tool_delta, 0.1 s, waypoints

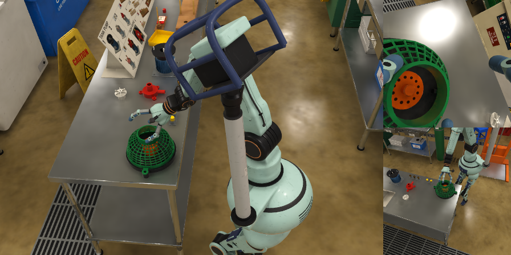R -264 1175 1140, -75 66 -1, -32 -36 88, 117, tips 0 -67 147, 56 32 147, -58 34 146. Base. Camera 2169, -4 72 69, 100 5 0

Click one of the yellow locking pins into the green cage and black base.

R509505491500501500499t500501500i500500500m501499500 B500500500
